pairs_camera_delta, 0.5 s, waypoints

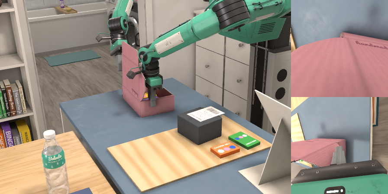R -117 -131 1709, 7 99 -15, -41 16 90, 0. L 27 24 1521, 5 92 39, -38 -35 86, 9. Base. Camera 676, -5 -92 -39

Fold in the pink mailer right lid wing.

R: position x=+32 y=+1 z=-14 rotation rx=+7.0 ry=-4.0 rz=+23.5 | L: position x=+0 y=+8 z=+2 rotation rx=+0.2 ry=-0.5 rz=-0.1 grip=-9 | base forward=+0 left=+0 turn_left=+0.0
